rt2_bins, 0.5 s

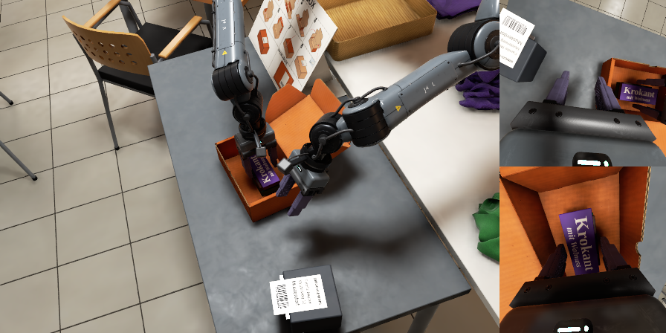R 550 -206 57, 8 11 -99, 80 -60 0, 64. L 669 -60 145, 40 -30 -87, -60 -80 0, 50. Base. Camera 1182 242 1052, -49 -38 -79, -48 87 -11

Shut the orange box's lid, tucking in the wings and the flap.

0 128 128 158 128 128 128 81 128 128 128 128 128 128 120 128 128 128
